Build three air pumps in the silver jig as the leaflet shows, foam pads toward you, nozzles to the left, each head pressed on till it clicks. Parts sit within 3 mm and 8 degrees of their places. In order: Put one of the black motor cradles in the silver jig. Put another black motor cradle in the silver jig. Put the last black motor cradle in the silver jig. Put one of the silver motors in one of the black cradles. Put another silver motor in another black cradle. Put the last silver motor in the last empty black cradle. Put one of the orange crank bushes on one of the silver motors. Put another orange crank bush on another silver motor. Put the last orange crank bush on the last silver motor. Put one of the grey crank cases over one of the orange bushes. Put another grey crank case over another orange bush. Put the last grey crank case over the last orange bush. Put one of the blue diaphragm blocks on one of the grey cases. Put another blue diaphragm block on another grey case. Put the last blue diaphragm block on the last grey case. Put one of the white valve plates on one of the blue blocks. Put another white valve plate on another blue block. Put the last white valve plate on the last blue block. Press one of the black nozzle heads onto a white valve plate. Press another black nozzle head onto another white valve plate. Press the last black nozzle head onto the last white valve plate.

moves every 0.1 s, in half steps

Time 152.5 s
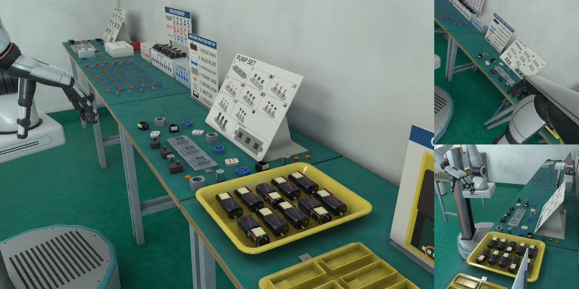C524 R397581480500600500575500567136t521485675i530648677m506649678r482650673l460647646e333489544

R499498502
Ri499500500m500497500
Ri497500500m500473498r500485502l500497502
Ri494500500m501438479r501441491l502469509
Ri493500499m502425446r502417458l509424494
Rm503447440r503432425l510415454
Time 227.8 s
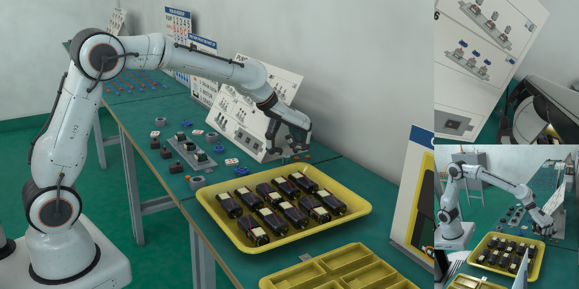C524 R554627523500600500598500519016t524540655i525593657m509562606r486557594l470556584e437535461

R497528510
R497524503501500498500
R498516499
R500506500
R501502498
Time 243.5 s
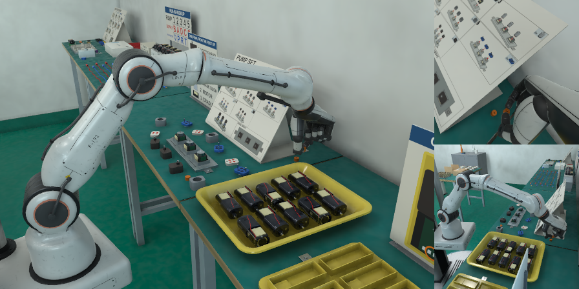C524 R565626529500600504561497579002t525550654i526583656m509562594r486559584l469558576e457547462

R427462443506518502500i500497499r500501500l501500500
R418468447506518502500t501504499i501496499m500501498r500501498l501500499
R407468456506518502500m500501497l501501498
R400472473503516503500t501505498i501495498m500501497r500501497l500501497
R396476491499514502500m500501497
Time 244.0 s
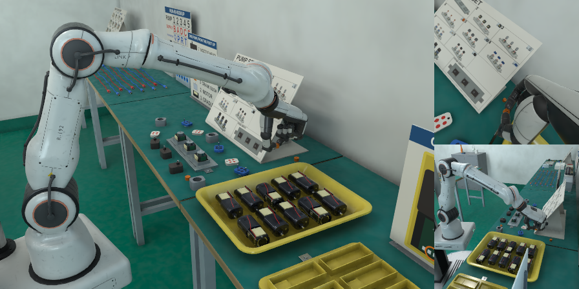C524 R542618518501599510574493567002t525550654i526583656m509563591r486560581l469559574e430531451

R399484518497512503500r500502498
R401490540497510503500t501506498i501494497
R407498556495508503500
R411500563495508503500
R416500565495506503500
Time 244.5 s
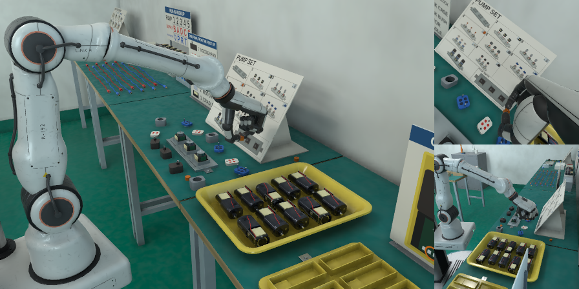C524 R516617530501600507581495559002t525550654i526582656m509564589r486561580l469559573e411526446

R416502567495506503500
R415502569497508503500
R416502567497508503500
R418502566497508503500
R418504568498508501500
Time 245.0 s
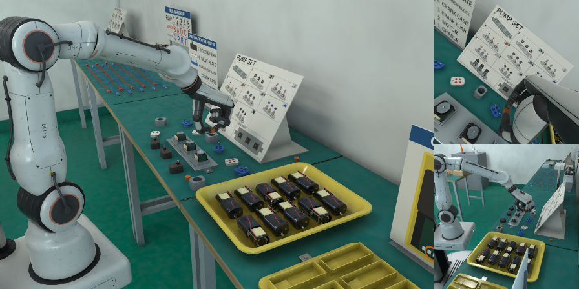C524 R493618549501600503585498552002t525550654i526582656m509564589r486561580l469559573e407526445

R418504568499508502500
R418504566499508502500
R418506566498506501500
R421506564497506503500
R435506552499506504500
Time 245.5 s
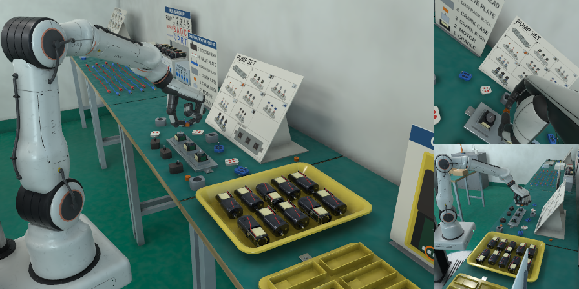C524 R471620567501600501589499546002t525550654i526582656m509564589r486561580l469559573e408527453

R451506538499504502500
R475510520
R493514504
R501514496501500502500
R501508496t500503499i500496499
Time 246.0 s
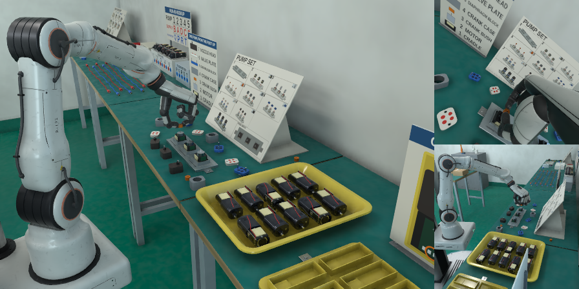C524 R466623571500600501590500544002t525550654i526582656m509564589r486561580l469559573e409528457

Rt500502499i500498499m500499501r499499501l501500501
Rm500499503r500499502l501499502
R501498498m500499504r500499503l501499503
hold
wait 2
R501498496
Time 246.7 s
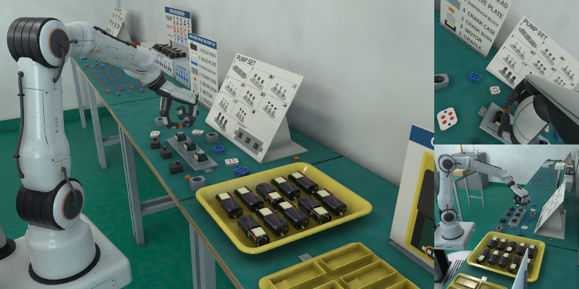C524 R466623571500600501590500544002t525550654i525583656m509563593r486560583l469558576e409528457

Rm500500502r500499501l501500501
hold
R501498498
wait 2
R498502491
R496504484
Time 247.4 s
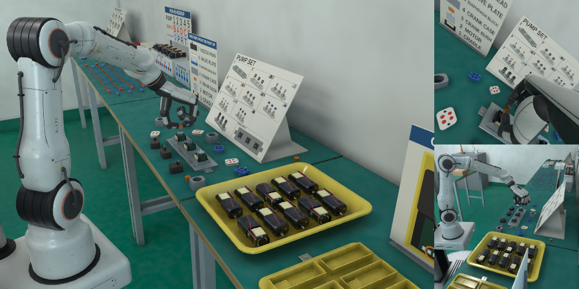C524 R466623570500600501590500544002t525550654i525583656m509563595r486559584l470558577e409527456

R498504487
R500506494
R501508498
R501508498
R501510498
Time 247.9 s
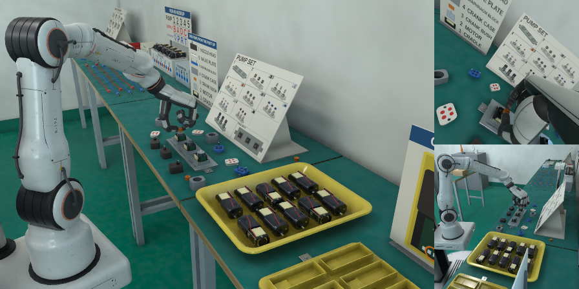C524 R466626569500600501590500544002t525550654i525583656m509563595r486559584l470558577e408527456

R501510498
hold
hold
hold
Rt500501500i500498500
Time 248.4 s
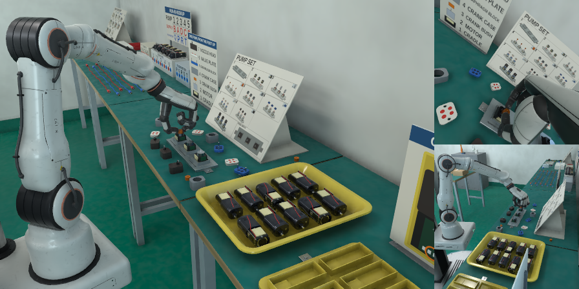C524 R466627569500600501590500544002t525550654i526583656m509563595r486559584l470558577e409527456

Rt500499500i500499500
Ri500501500
Rt500499500i500502500
Rt500498500i500503500
Rt500497500i499503500
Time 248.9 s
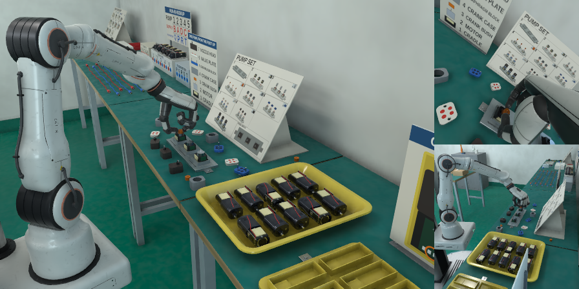C524 R466627569500600501590500544005t525548655i525585657m509563595r486559584l470558577e409527456

Rm500500502r500500501l500499501
Ri500502500m500499505r500498504l500498503
Rm500498506r500497505l500498506
Rm500498505r500498505l501499506
Rm500500503l501500502
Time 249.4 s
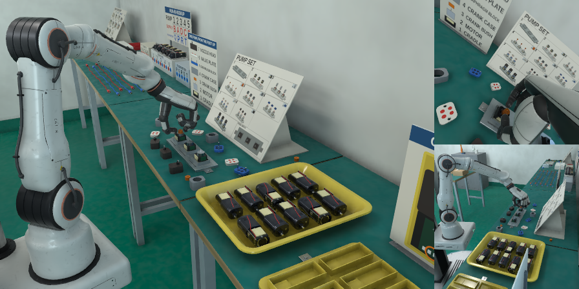C524 R466627569500600501590500544008t525545655i525588657m509561602r486556590l469555582e409527456

Rm499501503r500500503l501500502
hold
Rm500501502r500501502
hold
R501488498r500501501
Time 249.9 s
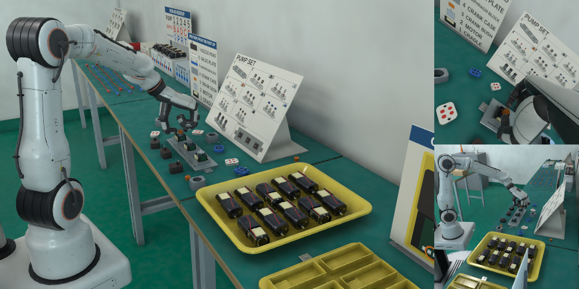C524 R466627569500600501590500544009t525545655i525588657m509562605r486557593l470555584e409527456

R501470496
R503456484500494500500t500501499i500499499
R508456465500486500500t500503499i500496499m500500498r500500498l500500499
R515468442499480502500t500501500i500499500m500500501r499500500l500500501
R521482421499472502500t500502499i500498499m500500499r500500499l500500499
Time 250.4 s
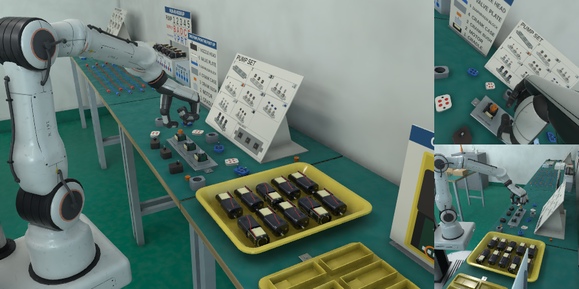C524 R468618561499600501585500553006t525547654i525586656m509562604r486557593l470555584e406526447

R524492411499468502500t500500501i500500501m500500502r500500501l500500501
R524498411499468502500t500501500i500498500m499500500l501500500
R521502421501472502500t500502499i500496499m500500497r500501498l501501498
R519504426499476502500t500500501i499500500m500500501r500500501l501500500
R518504432498476501500t500499501i500501501m500500502l500500501
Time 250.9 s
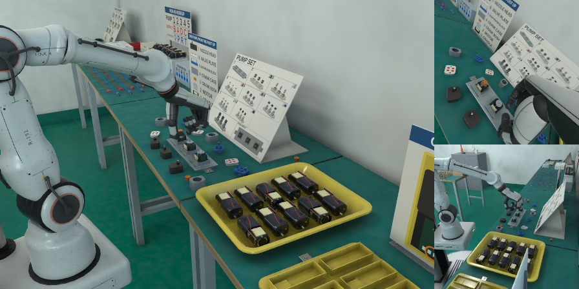C524 R474618537498600500565501576004t525548654i525585656m509561604r486557593l470556584e396527431

R517506436498476501500i500502501
R516506438499478502500
R516506438499478502500
R515508436498478499500
R513512433498478499500
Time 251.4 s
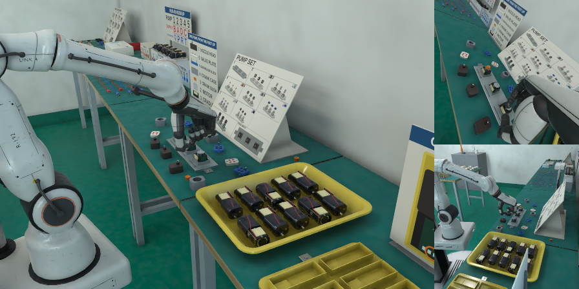C524 R478620520498600500547501588006t525547655i525586657m509562605r486557594l470556585e389528430

R511512432500480500500
R510512430498480499500
R506512435499482498500
R502510451499488498500
R501510469496492499500
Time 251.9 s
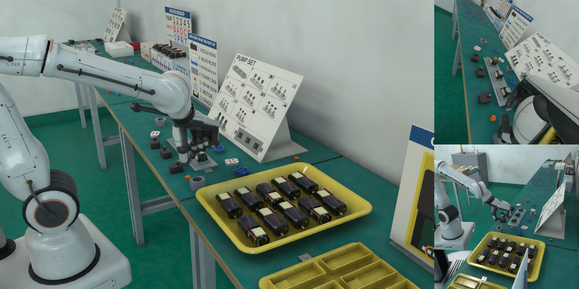C524 R480623504500600502533498594006t525547655i525586657m509562605r486557594l470556585e383529432

R500516485
R501516496
R500510500
R500506500500500500500
hold
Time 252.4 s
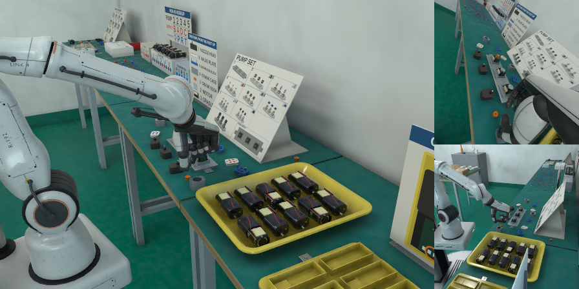C524 R480626503500600500532500595006t525547655i525586657m509562605r486557594l470556585e385528433

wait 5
R500500500
hold
hold
R489512503t500497500i499503500
R481528507
R486542506
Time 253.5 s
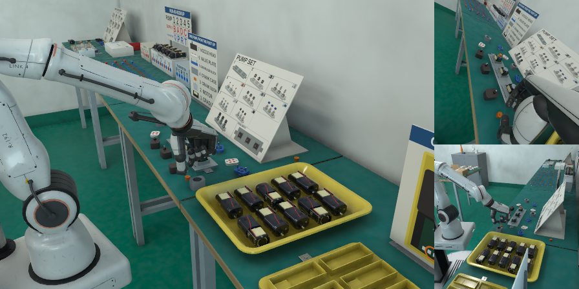C524 R478631505500600500532500595009t524545655i525589657m509562605r486557594l470556585e384528433

R493548502
R496540499
R498526499
R501512498
hold
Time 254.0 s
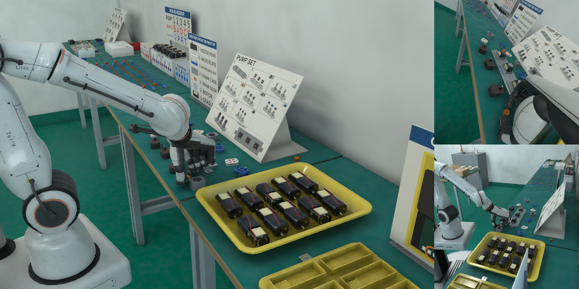C524 R477638505500600501532499595010t524544655i525589657m509562605r486557594l470556585e387528434

hold
Rt500504500i500497500
Rt500507500i501495500
Rt500506500
Ri501495500
